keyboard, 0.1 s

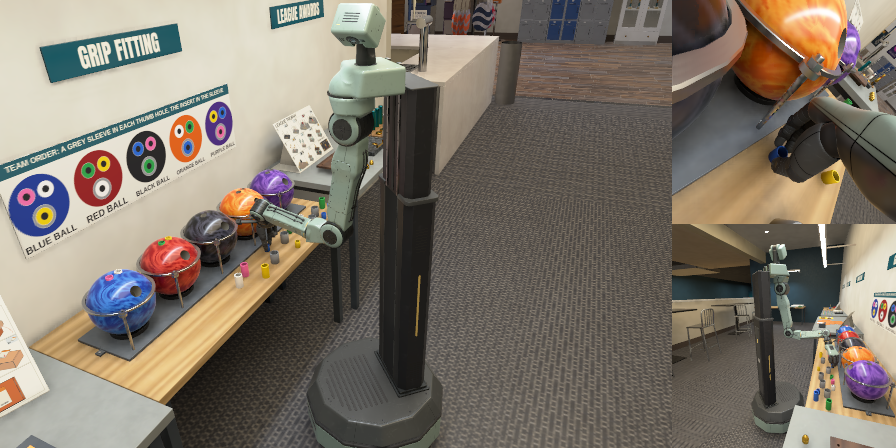R -344 1077 1831, 0 100 0, 0 0 100, 18, tips 19 36 149, 31 73 150, 8 73 150, -13 49 79. Base. Camera 1100, -2 48 88, 100 4 0

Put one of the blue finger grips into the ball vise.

> r1 x16 ring 0 0 -1
